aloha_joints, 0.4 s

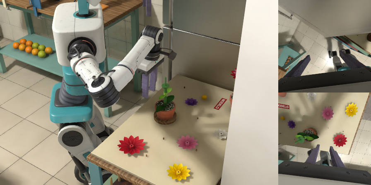R joints 115 77 -91 128 -66 104 -86, 304 -307 1044, -6 6 -100, -64 -77 -1, 44. L joints 146 55 -117 105 124 -103 46, 378 287 1155, 0 0 -100, 0 -100 0, 128. Torso joints 359. Base. Camera 145 -1532 1890, 8 82 -57, 99 -12 -3
[2.545, 0.963, -2.037, 1.829, 2.169, -1.793, 0.806, 1.00, 2.004, 1.351, -1.590, 2.228, -1.157, 1.819, -1.509, 0.34, 0.359, 0.000, 0.000, 0.000]

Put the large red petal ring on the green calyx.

[2.545, 0.962, -2.037, 1.829, 2.168, -1.793, 0.806, 1.00, 1.889, 1.693, -1.648, 2.350, -1.295, 1.793, -1.747, 0.34, 0.359, 0.000, 0.000, 0.000]
